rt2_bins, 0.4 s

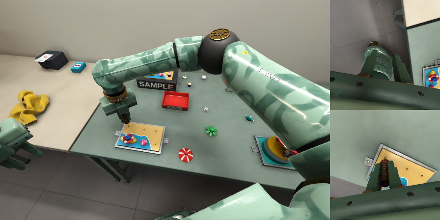R 526 18 71, 0 1 -100, 16 -99 -1, 14. L 427 286 132, -1 0 -100, 53 -85 0, 33. Base. Head -20 50. Camera 178 -26 496, 60 -22 -77, -34 -94 0

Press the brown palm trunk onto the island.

0 128 129 128 128 128 128 255 128 128 128 128 128 128 178 128 128 128 128 128
